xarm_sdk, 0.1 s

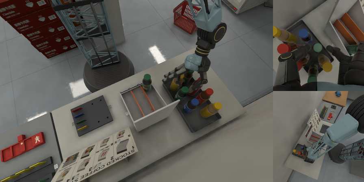R 672 492 214, 44 -29 -85, -50 -87 3, 52, tips 0 -39 175, 30 125 156, 0 37 178, -30 119 162. Base. Camera 913 184 902, -38 5 -93, 24 97 -4
arm.set_servo_cartesian([671.7, 492.2, 213.8, 177.8, -31.6, -28.7])
arm.set_gripper_position(290)
arm.move_thumb(0.0, -38.6, 175.3)
arm.move_index(30.3, 125.2, 156.4)
arm.move_middle(0.0, 36.7, 177.8)
arm.move_ring(-30.3, 118.7, 162.2)
base.move(0.0, 0.0, 0.0)

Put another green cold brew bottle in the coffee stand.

arm.set_servo_cartesian([672.0, 492.1, 211.1, 177.9, -31.6, -28.7])
arm.set_gripper_position(292)
arm.move_thumb(0.0, -38.9, 175.3)
arm.move_index(30.3, 124.9, 156.7)
arm.move_middle(0.0, 36.8, 177.8)
arm.move_ring(-30.3, 124.3, 156.6)
base.move(0.1, 0.0, 0.0)
